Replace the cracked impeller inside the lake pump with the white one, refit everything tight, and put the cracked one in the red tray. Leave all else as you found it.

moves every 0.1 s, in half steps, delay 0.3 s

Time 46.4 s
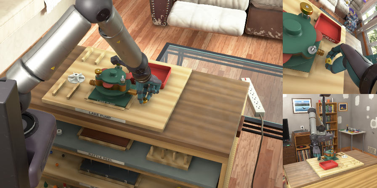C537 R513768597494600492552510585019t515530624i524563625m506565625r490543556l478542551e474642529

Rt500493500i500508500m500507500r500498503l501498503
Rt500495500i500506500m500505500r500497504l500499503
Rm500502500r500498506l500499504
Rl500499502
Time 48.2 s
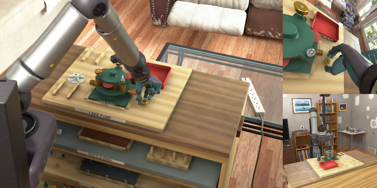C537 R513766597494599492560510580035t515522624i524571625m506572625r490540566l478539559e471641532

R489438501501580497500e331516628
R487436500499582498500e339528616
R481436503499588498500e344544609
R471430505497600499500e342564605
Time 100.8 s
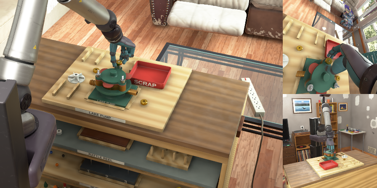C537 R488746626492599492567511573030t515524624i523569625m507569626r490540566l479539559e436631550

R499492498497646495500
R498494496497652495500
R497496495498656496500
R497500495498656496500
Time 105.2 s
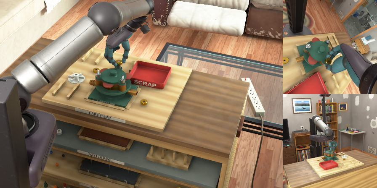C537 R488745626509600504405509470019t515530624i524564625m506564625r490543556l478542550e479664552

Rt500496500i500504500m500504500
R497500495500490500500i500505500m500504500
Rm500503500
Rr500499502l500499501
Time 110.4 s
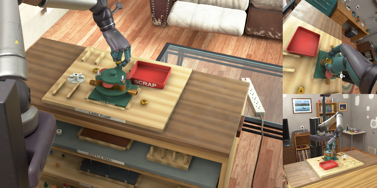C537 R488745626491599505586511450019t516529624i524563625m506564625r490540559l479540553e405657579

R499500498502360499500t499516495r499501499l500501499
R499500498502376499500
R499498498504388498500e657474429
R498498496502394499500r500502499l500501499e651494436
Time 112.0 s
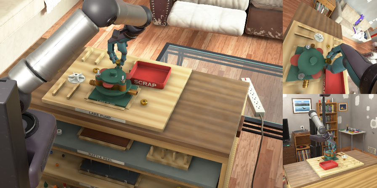C537 R488745626507600494427510567019t516529624i524562625m506564625r490543556l478542551e477649536

R499498494497344499500
R498498492497346499500t498515496i499493498m499493498
R497498495497370499500t499507498i499496499m500496499
R497496495497410499500t501500500i500501500m501500500
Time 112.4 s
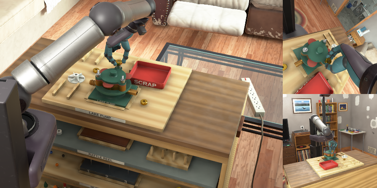C537 R488745626509600504403509476019t516530624i524563625m507564625r490543556l478542551e480663549

R496498496497450499500t501498500i500503500m501502500
Rt500496500i500504500m500504500
Ri500504500m500504500
Rt500497500m500502500
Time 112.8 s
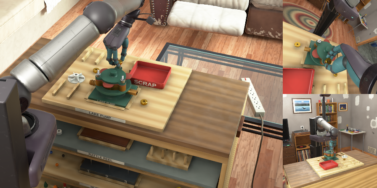C537 R488744625504600508440509420021t516528624i524564626m507565626r490543556l478542551e474667560

Rt500499500i500503500r500498502l500499502
Rt499499500r500499504l500499503
R497500495502512499500i500501500m499500500r500498507l501498506
R497500495502554499500r500499506l500500504
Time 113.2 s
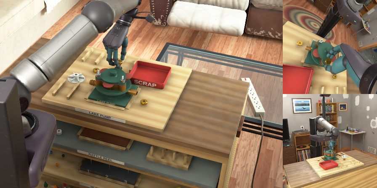C537 R488744626504600507445509417029t516525624i524568626m507569626r490543556l478542551e473667561

R497500495502602499500r500499503l500500502
R498500496500636500500r500500502l500500502
R499500498500650500500r500500502
R498500501500656500500
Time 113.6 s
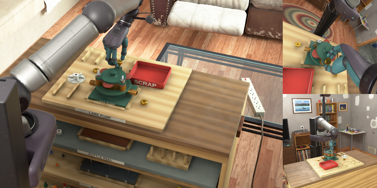C537 R488744626506600507433509426030t515525624i524570626m506569626r490541563l478540556e474667560

R496500502501658502500r500500502l501500501
R498498501503658501500l501500501
R497498499503658501500
R499498498503658501500l500499501
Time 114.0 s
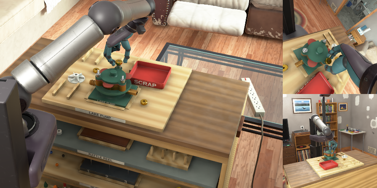C537 R488745626510599499401510499030t515524624i524570626m506569626r490541564l478540558e479662550

R499500498503658501500
R501500497502658499500
R500500496502654499500
R502500495502638499500
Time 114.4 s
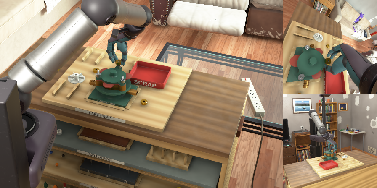C537 R488745626506599492437510577030t515524624i524570626m506569626r490541566l479539559e476648537

R502498495504620498500
R503498496503608496500
R503496496501602497500e350502608
R501496497501600497500e349520610
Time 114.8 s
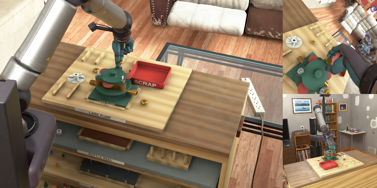C537 R488745626498599489514511598030t515524624i524570626m506569626r490541566l478539559e459634537

R501494497501602497500
R502496495498610496500
R501494497498622496500
R502494499497634495500e356612623
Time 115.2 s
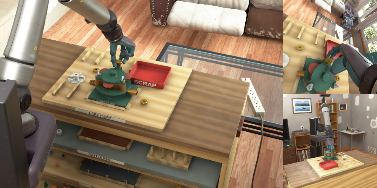C537 R488745625492599492566511574030t515524624i524570626m506569626r490541566l478539559e437631549

R499492498499644494500
R498494496497652495500
R498496496498656496500
R497500495498656496500
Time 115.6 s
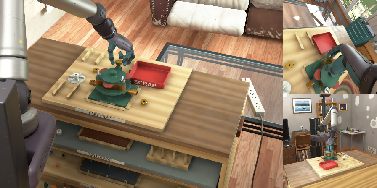C537 R488745625488599498598512515030t515524624i524570626m506569626r490541566l478539559e412639565

R497502495497658499500
R496502493497658499500
R496500493498658501500
R496500491498656501500t500504500i500494500m500494500
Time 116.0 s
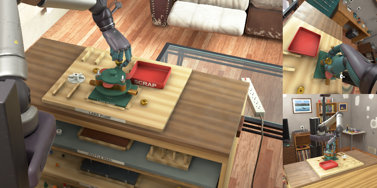C537 R488744626493599507575510435030t515524624i524570626m506569626r490541566l478539559e404657579

R496500491497656504500
R496500491497630504500t500504500i500494500
R496498493497584504500t500504500i499499500m500500499
R496498493499512503500t500504499i499497499m500497498
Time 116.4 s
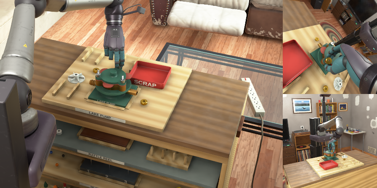C537 R488745626502599510496511401026t515526624i524567626m506567626r490541566l478539559e418670586

R497500495501440502500t502511497i499495498m500494497r500500498l501501498
R500500496503386501500t503517495i499491497m500491497r500500497e437512513
R500500496502358499500t502517495l501501497
R501498497499348498500r500500497
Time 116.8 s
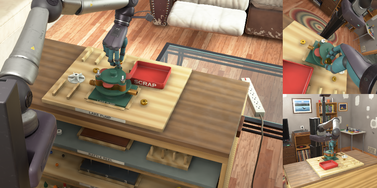C537 R488745625504600508457509410022t514527624i524564626m506565625r490541566l478539559e430673586

R502498499499344498500r500500497l500500498
R502498499499344498500t500516495l500500498
R502498499499344498500r500500497l500500498
R502498499501344497500
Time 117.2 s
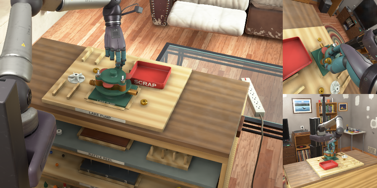C537 R488745626496599510532510406020t516529624i524564625m506563625r490541562l479540556e415669586

R502500499501344497500r500501497l500501498
R500500500502344499500
R500500500502348499500
R499500498502356499500t500516495r499501498l500501498
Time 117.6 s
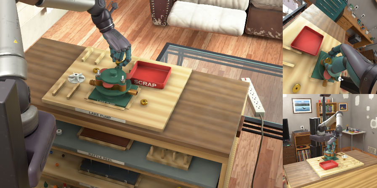C537 R488745626490599503593510464020t516529624i524564625m506563625r490541559l479540554e403655578

R497500499502372499500
R497498499503386501500
R497498499503396501500e656488432
R497498499503398501500e652508438
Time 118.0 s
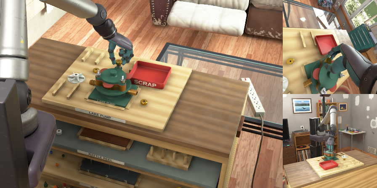C537 R488745625491599494588511546019t516529624i524564625m506563625r490542557l478541552e415637563

R497498499504398503500
R497498499504390503500
R498498496504376503500e656564454
R498496496504360503500
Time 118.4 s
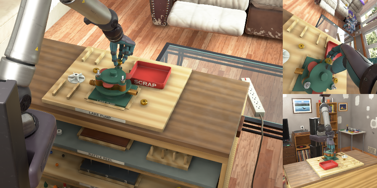C537 R488745626496599490547511588019t515529624i524564625m506563625r490542556l478542551e439631548

R498496496504350503500
R498496496502346504500
R497496495502344504500
R497496495501344502500
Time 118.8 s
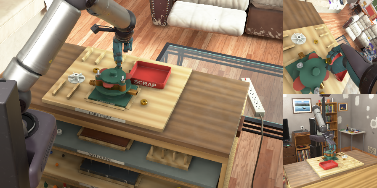C537 R488745626503599489479511597020t515529624i524563625m506563625r490542556l478542551e463636536

R499498494501344502500
R498498492500346500500
R498498492500346500500
R498498492498346501500
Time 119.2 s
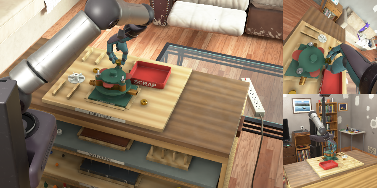C537 R488745626509600496411510545020t516529624i524563625m506562625r490542556l478542551e478652538

R498498492497344499500
R498496492497360499500t499510498i499495499m500496499r500501500
R498496492497398499500t500502500i500499500m500499500r500501500
R499498494497440499500t500498500i500502500m500502500r500499500
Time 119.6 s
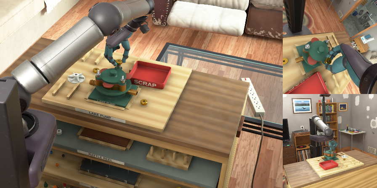C537 R488745626508600505408509461020t516529624i524564625m506563625r490542556l478542551e479664552

R499498494499472498500t501497500i500504500m500504500r500499500
Rt500497500
Rt500498500i500503500
Rm500502500r500499502l500499501
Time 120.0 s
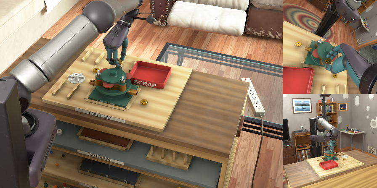C537 R488744625505600507443509419023t515527624i524565625m506565625r490542556l478542551e474667560

Ri500501500m500502500r500499506l501497503
R497502495500504500500l501498505
R496502496500540500500
R496502497502588499500r500500502l500500502
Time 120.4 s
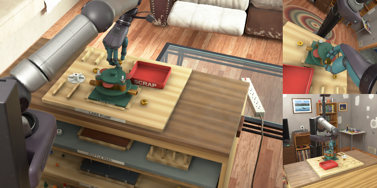C537 R488744625505600508445509417029t516525624i524569625m506568625r490541557l478541551e473667561

R496500497502630499500r500500502l500500502
R499500498502650499500r500500502
R497498499501656502500r500500502
R497498499501658502500r500500502l500500502
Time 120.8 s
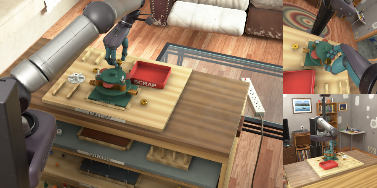C537 R488745626508600506425510435029t516525624i524569625m506569625r490540562l478539556e474667559

R496498500501660502500r500500502
R497498499503660501500
R498498501503660501500l501500501
R499500498503660501500
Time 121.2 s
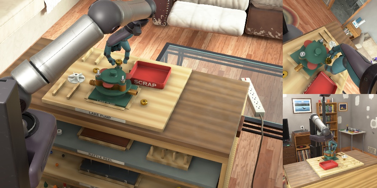C537 R488745626510599498402510515030t516525624i524569625m506569625r490540565l478539558e479660547

R501500497502660499500
R500500496502658499500
R501500497504644498500
R501498497504628498500
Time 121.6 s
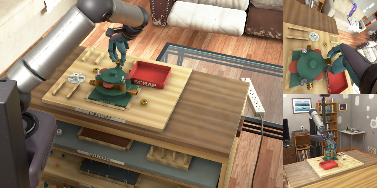C537 R488745626506599491441511580030t516525624i524569625m506569625r490541566l479539559e474645535

R503498496503612496500
R503496496501606497500e350498608
R502496495501602497500
R500494496501602497500e347536614
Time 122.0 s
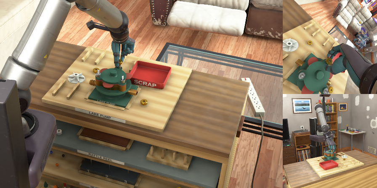C537 R488745626496599490528511596030t516525624i524569625m506569625r490541566l479539559e455633540

R500496496500610496500
R501496497500624496500
R501494497497636495500t499505500i500495500m500495500
R499492498497648495500
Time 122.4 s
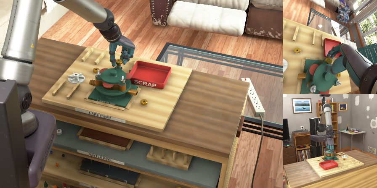C537 R488745625491599493576511565030t516525624i524569625m506569625r490541566l479539559e432631553

R497494499497632495500i500495500m500495500
R497496499500588496500t501501500i499499500m500500499
R499498498501520497500t502508498i499497499m500498499r500500499l500500499
R500500496500446500500t502513496i499494498m500493497r500500497l500500497
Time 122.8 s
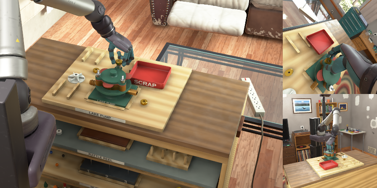C537 R488745625489599500599511494023t514527625i524565626m506565625r490541566l479539559e407644569

R500498496500392500500t501511497i499495498m500494498
R501500497500362500500r500500497
R499500498500358500500t499512496i499494498m500494497r500500497l501501498
R499498498502370499500t499514496i499493498m500493497l501501498
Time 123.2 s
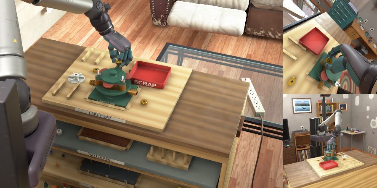C537 R488745626490599501598510486020t516530624i524564625m506565625r490541564l479539557e402650574

R499498498502384499500r500500497l501501498
R499496498504394498500r500500497l500500498e658484431
R499496498502396499500t499513496l500500498e653504435
R499496498503396501500r500501497l500500498
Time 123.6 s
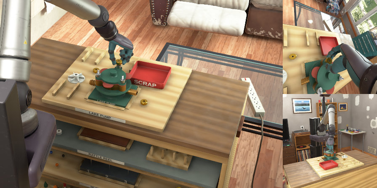C537 R488745626491599493581511557019t516530624i523564625m507565624r490540561l479540555e420635560

R499496498503390501500
R499496498504376503500l500501499e657562451
R499496498504360503500t500512496r500501499l500501499
R499496498504350503500t500514496
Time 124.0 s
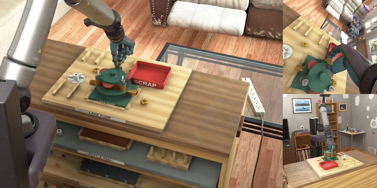C537 R488745626497599489536511593019t515530624i523563625m507565624r490541558l479540552e444631545

R498496496504346503500m499493498l500501499
R500496496504344503500i500495499r499501499
R499498494501344502500
R499500494501344502500
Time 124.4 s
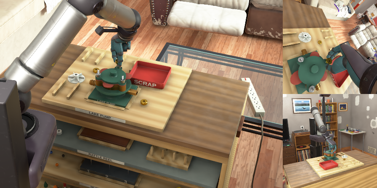C537 R488745626505599490460511591019t514529624i523563625m507564624r490542557l478541551e468640535

R497502495500344500500
R496502493498344501500
R496502493497344499500
R496502493497344499500
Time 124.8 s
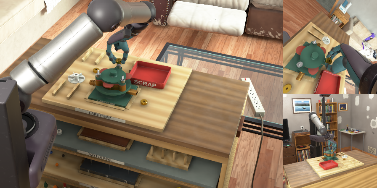C537 R488744626509600498404510528019t515530624i524563625m506565625r490543556l478542551e480655540

R496502493497356499500t500508498i499496499m500495498
R496500493497394499500t500502500i500499500m500499500
R495500494497434499500t501498500i500502500m500501500
Rt501497500i500504500m500503500
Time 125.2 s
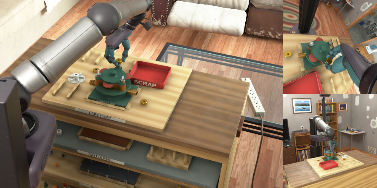C537 R488744626508599506412510454019t515531624i524563625m506565625r490543556l478542551e478666555

R496502496t500503499i499498499m500498499r501498510l501497509
R496502496499496498500t500509498i499495499m500495498r501498508l501497507
Rt501513497i499492499m500493498r500499503l501499503
R497502495t501511498i499495499r500500497l501501498
